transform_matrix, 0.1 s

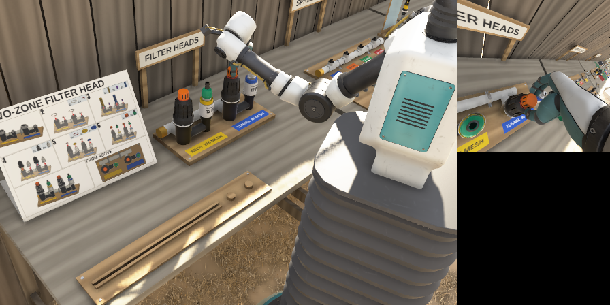R 550 -343 215, -1 0 -100, 39 -92 0, 38, tips 14 20 124, 23 73 125, 6 73 125, -10 41 64, -21 39 57. Base. Camera 9 880 987, 30 -70 -65, -89 -45 6
matrix: 0.922 0.386 -0.012 0.550 0.386 -0.923 -0.004 -0.343 -0.012 -0.001 -1.000 0.215; gripper: 0.038; thumb: 0.014 0.020 0.124; index: 0.023 0.073 0.125; middle: 0.006 0.073 0.125; ring: -0.010 0.041 0.064; little: -0.021 0.039 0.057
base: 0.000 0.000 0.000

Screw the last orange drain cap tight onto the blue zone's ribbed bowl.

matrix: 0.647 0.763 -0.010 0.550 0.763 -0.647 -0.008 -0.342 -0.012 -0.003 -1.000 0.215; gripper: 0.037; thumb: 0.015 0.020 0.124; index: 0.024 0.073 0.125; middle: 0.007 0.072 0.125; ring: -0.010 0.041 0.066; little: -0.021 0.039 0.059
